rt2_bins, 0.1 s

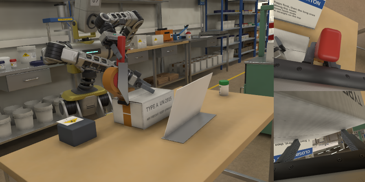R 490 128 139, 40 73 -56, -87 48 0, 110. L 555 -64 328, 65 4 -76, 27 -95 18, 22. Base. Camera 1532 -647 455, -81 54 -24, 57 82 -7

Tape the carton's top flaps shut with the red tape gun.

0 128 128 128 128 128 128 0 128 128 129 128 128 128 252 128 128 128
